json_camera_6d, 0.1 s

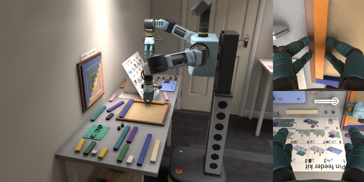R 95 -257 1584, 2 92 38, -26 37 -89, 112, tips 19 -66 131, 19 66 131, -19 66 131, -19 -66 131. L 87 64 1523, 6 86 50, -27 50 -83, 28, tips 19 22 131, 19 -22 131, -19 -22 131, -19 22 131. Base. Camera 675, -1 -92 -38
{"right": {"position": [0.095, -0.257, 1.584], "rotation": [0.966, 0.085, -0.244, -0.258, 0.374, -0.891], "gripper": 0.112, "thumb": [0.019, -0.066, 0.131], "index": [0.019, 0.066, 0.131], "middle": [-0.019, 0.066, 0.131], "ring": [-0.019, -0.066, 0.131]}, "left": {"position": [0.087, 0.064, 1.523], "rotation": [0.962, 0.088, -0.260, -0.269, 0.496, -0.826], "gripper": 0.028, "thumb": [0.019, 0.022, 0.131], "index": [0.019, -0.022, 0.131], "middle": [-0.019, -0.022, 0.131], "ring": [-0.019, 0.022, 0.131]}, "base": [0.000, 0.000, 0.000]}

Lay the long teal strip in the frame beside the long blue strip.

{"right": {"position": [0.095, -0.257, 1.584], "rotation": [0.966, 0.086, -0.244, -0.258, 0.374, -0.891], "gripper": 0.112, "thumb": [0.019, -0.066, 0.131], "index": [0.019, 0.066, 0.131], "middle": [-0.019, 0.066, 0.131], "ring": [-0.019, -0.066, 0.131]}, "left": {"position": [0.083, 0.038, 1.503], "rotation": [0.968, 0.077, -0.237, -0.244, 0.498, -0.832], "gripper": 0.027, "thumb": [0.019, 0.021, 0.131], "index": [0.019, -0.021, 0.131], "middle": [-0.019, -0.022, 0.131], "ring": [-0.019, 0.021, 0.131]}, "base": [0.000, 0.000, 0.000]}
